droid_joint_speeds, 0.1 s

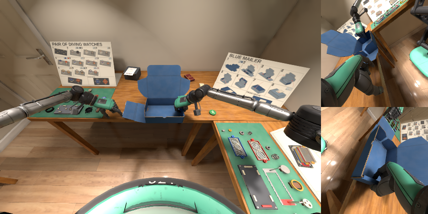R joints 64 43 -85 85 80 -45 -42, 515 -129 916, 19 -18 -96, 23 96 -14, 0, tips 13 34 124, 19 51 122, 7 46 60, -10 43 56, -22 42 51. L joints 62 56 -84 68 133 -63 -95, 472 278 924, 0 -16 -99, -10 98 -16, 47, tips 15 -4 124, 15 -88 126, 7 -43 74, -10 -40 66, -22 -40 60. Torso joints 393. Base. Head 0 48. Camera 84 1 1450, 66 0 -75, 0 -100 0

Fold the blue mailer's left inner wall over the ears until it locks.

[-0.01, 0.00, 0.01, -0.03, 0.03, 0.00, -0.04, 1.00, 0.000, 0.000, 0.000, 0.000, 0.000, 0.000, 0.000, 0.000, 0.000, 0.000, 0.000, 0.000, 0.000, 0.000, 0.000, 0.21, 0.06, 0.02, 0.48, -0.21, 0.11, 0.54, 0.51, 0.000, 0.000, 0.000, 0.000, 0.000, 0.000, 0.000, 0.000, 0.000, 0.000, 0.000, 0.000, 0.000, 0.000, 0.000, 0.000, 0.000, 0.000, 0.00, 0.00, 0.00]
